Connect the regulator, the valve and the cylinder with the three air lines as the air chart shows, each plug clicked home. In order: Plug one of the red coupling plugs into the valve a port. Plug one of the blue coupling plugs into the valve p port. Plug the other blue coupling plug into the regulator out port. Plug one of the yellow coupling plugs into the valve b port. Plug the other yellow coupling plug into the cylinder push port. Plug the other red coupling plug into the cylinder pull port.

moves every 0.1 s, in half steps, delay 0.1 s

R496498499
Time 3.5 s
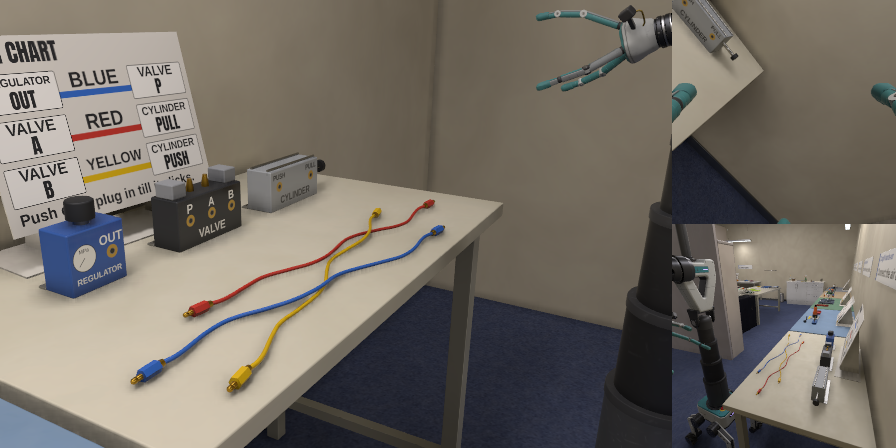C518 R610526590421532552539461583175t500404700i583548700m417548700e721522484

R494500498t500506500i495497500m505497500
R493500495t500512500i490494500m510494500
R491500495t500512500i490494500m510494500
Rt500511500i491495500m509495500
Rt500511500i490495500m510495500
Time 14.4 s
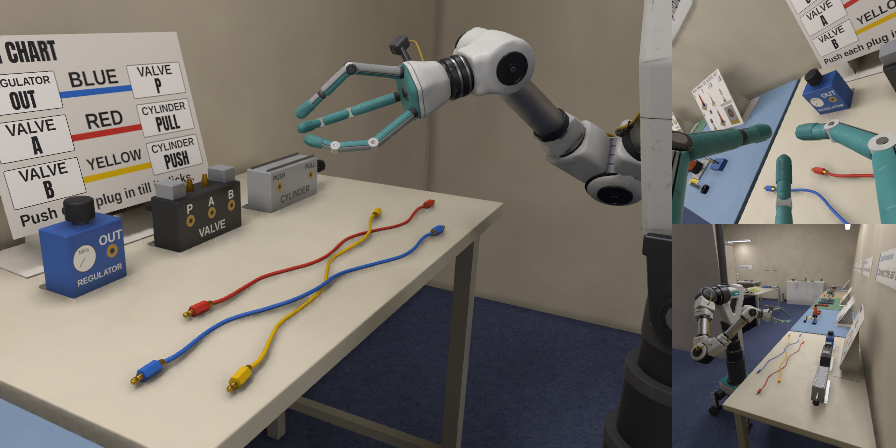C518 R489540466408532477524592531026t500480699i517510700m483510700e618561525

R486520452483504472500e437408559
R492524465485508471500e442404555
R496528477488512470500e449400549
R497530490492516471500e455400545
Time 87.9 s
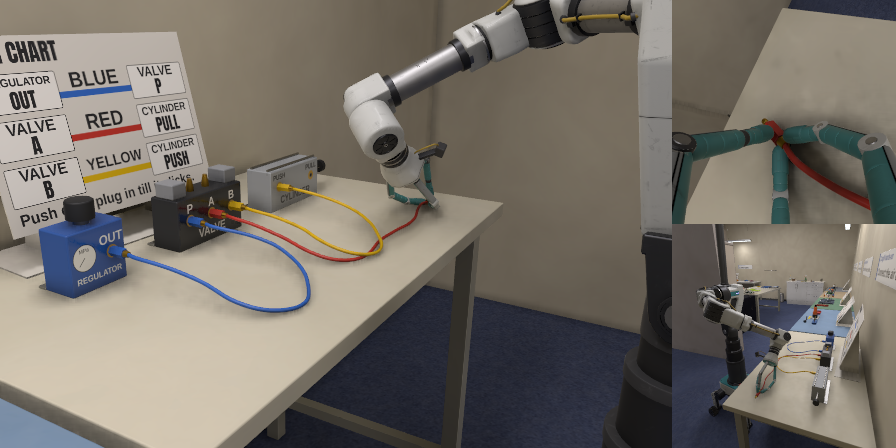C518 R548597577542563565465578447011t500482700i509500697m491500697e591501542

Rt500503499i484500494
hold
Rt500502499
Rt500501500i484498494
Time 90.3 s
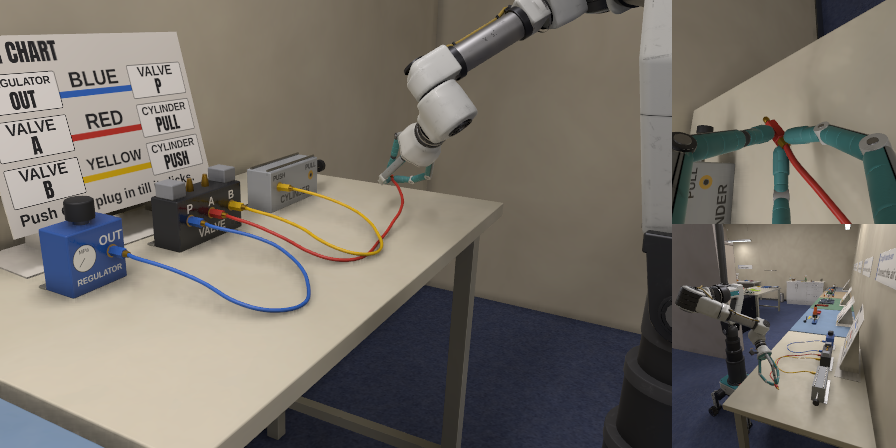C518 R529585580473560576518580443011t500483700i509502697m491502697e614486547

R469496507504452501500e586530505
R469494507504452501500e583530502
R469496507504450501500e580532499
R469498509503450503500e574528496
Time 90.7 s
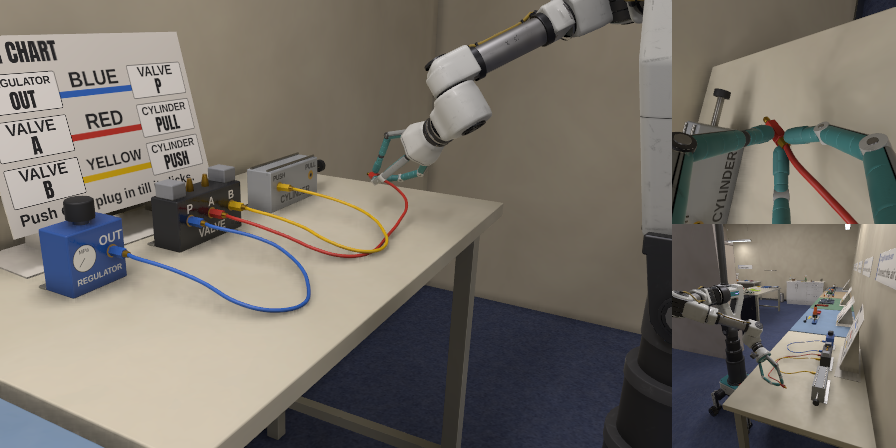C518 R522585581451559565535581453011t500483700i509502697m491502697e630491547

R470498510503450503500e564524495
R468498511501454503500e549522495
R447500516502462501500e506522500
R424504520502470501500e464520505
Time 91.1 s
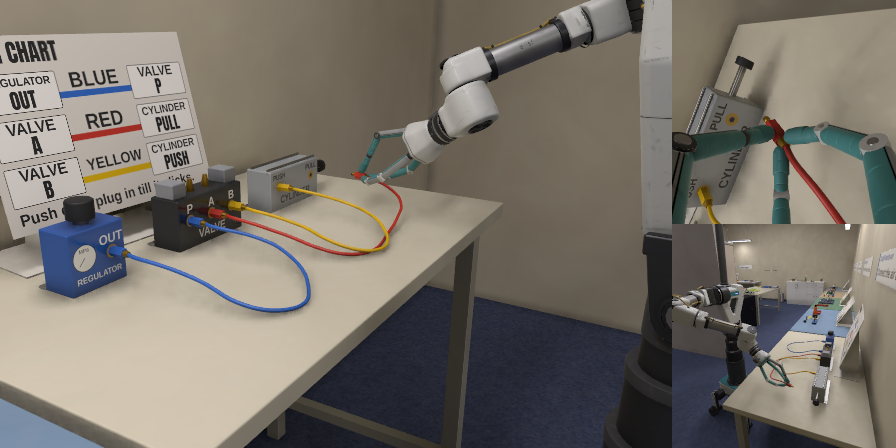C518 R516585582437558552544582463011t500483700i509502697m491502697e637494547

R412508518502480501500e441520508
R420508514502486501500e438516506
R448504508e458510503
Re476504501
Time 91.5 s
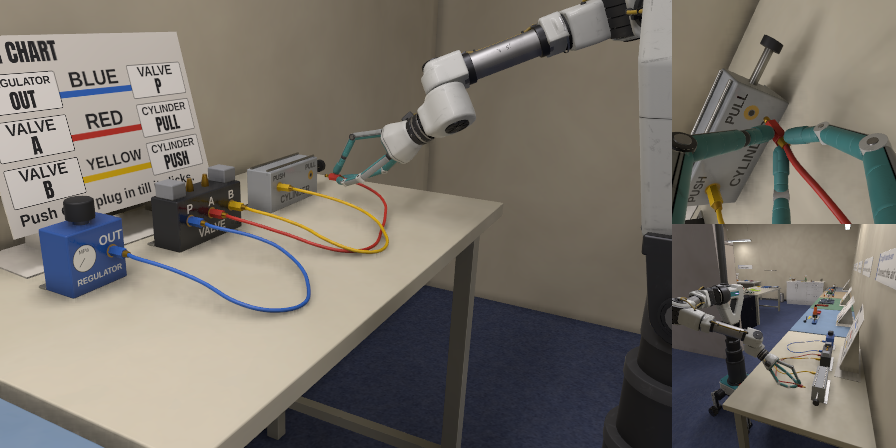C518 R502587585431557545548582469011t500483700i509502697m491502697e630497548

hold
hold
hold
R492498503500492500500
R483496511498484499500
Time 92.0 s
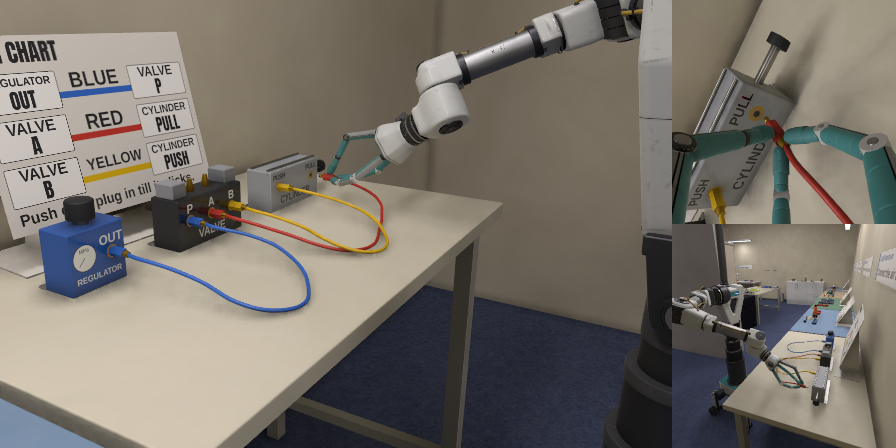C518 R500587586431557544548582470011t500483700i509502697m491502697e627498548

R475496514500484500500e472484500
R475494516500490500500e472492500
R477494510e477498500
R479492509500498500500e477498500
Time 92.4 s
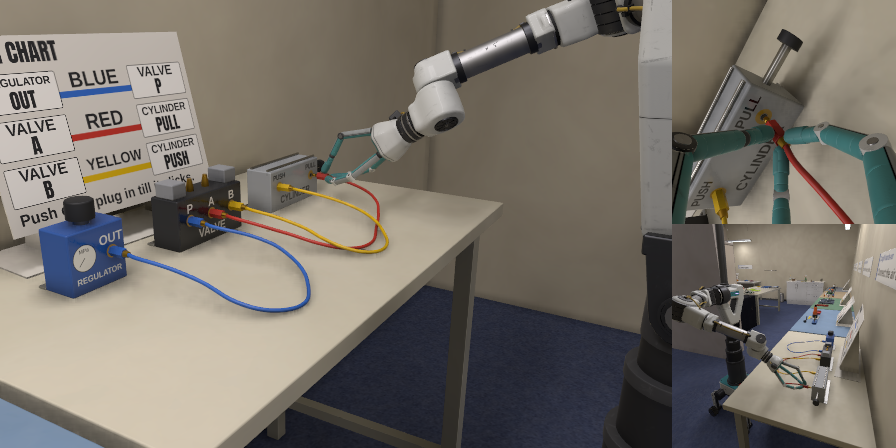C518 R497587588428557539550582473011t500483700i509502697m491502697e624495548

R480492507e475492499
R479490509
R480492507
Ri485495494
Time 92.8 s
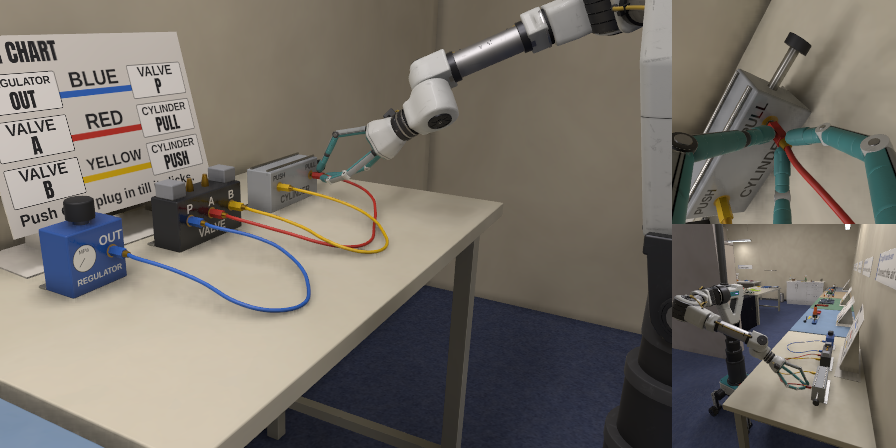C518 R494586589427557538551582473011t500483700i508504696m491504697e620495548

Rm517493493
Ri486493494
R491494501
Ri486493495
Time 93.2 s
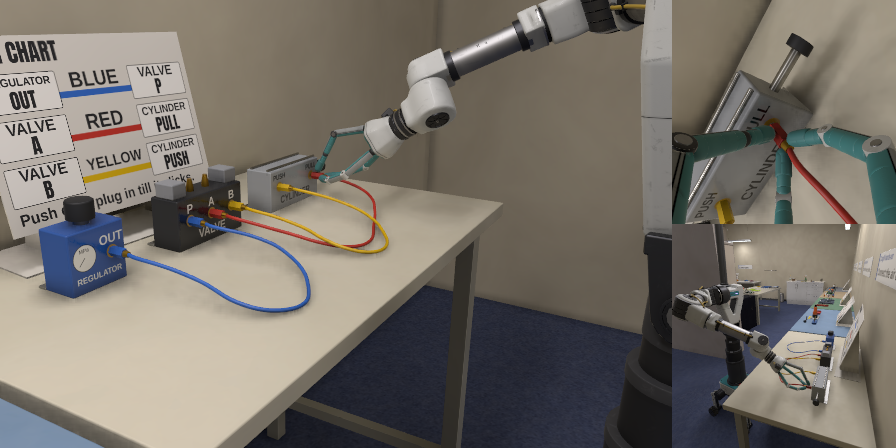C518 R494586590428558538551582473011t500484700i508505696m491505697e619494548

R489492502
R483492504
R478490507
R473488509
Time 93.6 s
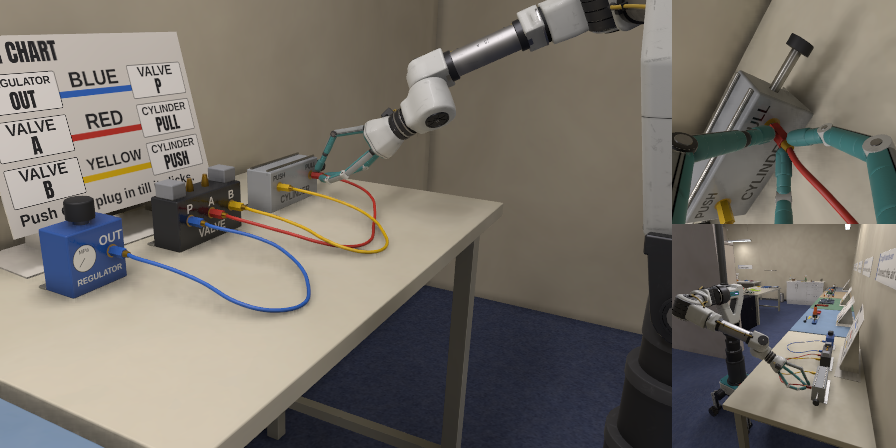C518 R494586590428558538551582473011t500484700i509505696m491505696e619494548

R470486512
R469486514
R472486511
hold
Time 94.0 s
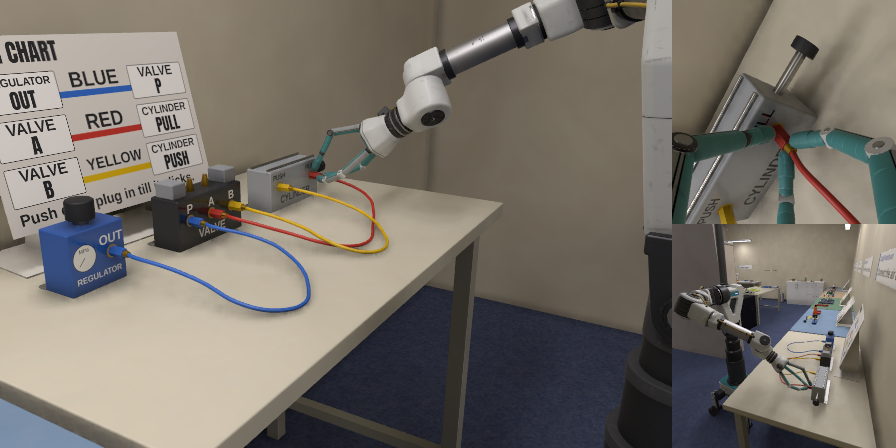C518 R492585591428558538551581473015t500484700i508509696m490509697e616492547

R483492504
R496500499
R505504493
R510504491
